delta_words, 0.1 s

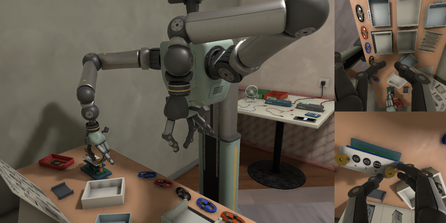R -358 546 1027, 0 100 1, 92 1 -39, 31, tips 0 -25 145, 23 23 147, 0 24 147, -23 101 131. L 23 300 625, -1 100 -1, -79 -1 -61, 18, tips 0 18 145, 23 -103 129, 0 -17 147, -23 -103 129. Base. Camera 645, -2 30 95, 100 5 0

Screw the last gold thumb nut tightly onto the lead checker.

R right 3 near 1 ccw 29 open 1t500500500m500500500r500501499 L right 0 tipaway 0 open 1t500500500i500500500m500499500r500500500 B500500500
